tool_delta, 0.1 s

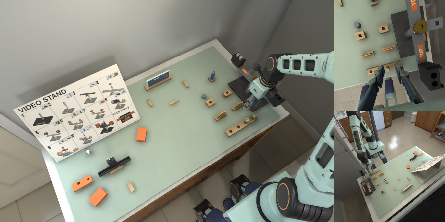R 376 848 486, 0 100 1, 86 0 52, 34. Base. Camera 987, 0 88 47, 100 0 0

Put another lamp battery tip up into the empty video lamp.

R472486527500499500500 B500500500
